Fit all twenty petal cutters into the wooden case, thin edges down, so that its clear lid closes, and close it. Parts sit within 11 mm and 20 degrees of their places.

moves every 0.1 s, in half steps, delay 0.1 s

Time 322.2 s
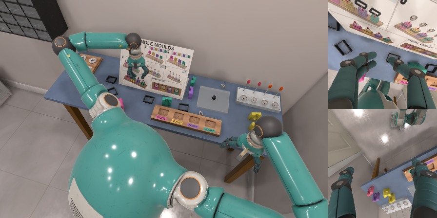C557 R582681313500600500430500571126t500425646i512574647m488574647e598640242 L476701435501600500600499495026t500522645i512479647m488479647e402641422

B526468486
B523472489
B520476490
B515482492
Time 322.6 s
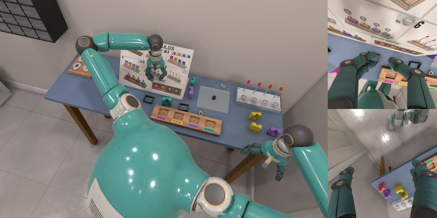C557 R600681306500600500433500574126t500425646i512574647m488574647e614640235 L500701433501600500600499491026t500522645i512479647m488479647e425641423

B511487494
B506493497
hold
hold
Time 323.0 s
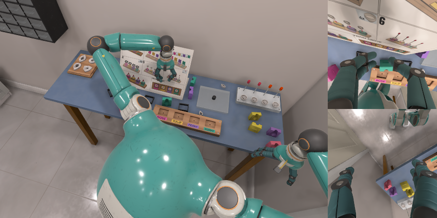C557 R608681303500600500434500575126t500425646i512574647m488574647e620640231 L510701432501600500599499489026t500522645i512479647m488479647e435641423

L515504488500498500500t500498500i500503500m500503500 B500500500
L539508472500494500500i500502499m500502499
L564514457500484500500t500495499i500504499m500504499
L581518447500470500500t500499500i500501500m500501500
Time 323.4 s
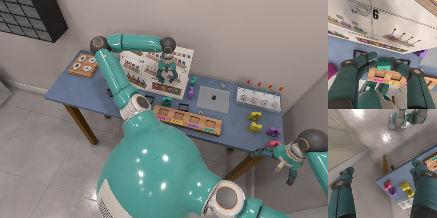C557 R608681303500600500434500575126t500425646i512574647m488574647e620640231 L514701429501600500600499491023t500521645i512481646m488480647e438644427

L599522443500454500500t500497499i500503500m500503500
L613522444500442500500t500499500i500499500m500501500e646572553
L626524453500438498500t500496499i500502499m500503499
L626522471500438498500t500499500i500501500m500501500
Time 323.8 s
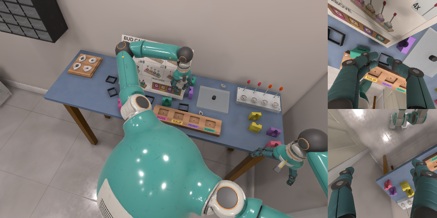C557 R608681303500600500434500575126t500425646i512574647m488574647e620640232 L534706417500600500598500522018t500518645i512483646m488483646e464661440

L621524501500442500500t500497499i500503499m500503499
L616522534500448500500t500502501i500499501m500499501e596512492
L611522559500466498500e577496488
L608522573500484498500e577500482
